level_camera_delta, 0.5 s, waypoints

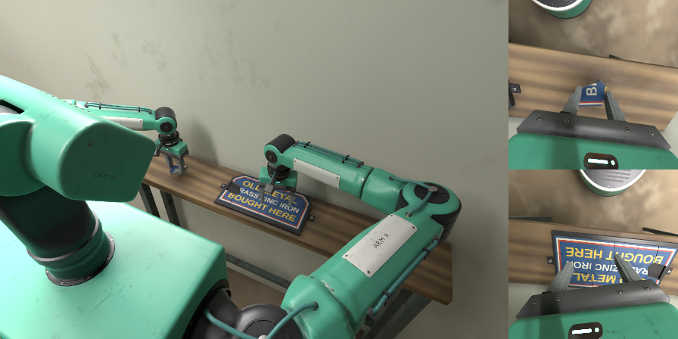R 75 697 612, 0 100 0, -99 0 17, 80. L -292 727 801, 0 100 0, -88 0 47, 44. Base. Camera 780, 0 68 74, 100 0 0

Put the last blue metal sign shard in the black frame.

R600470400500512501500 L620500460500411499494 B500501500
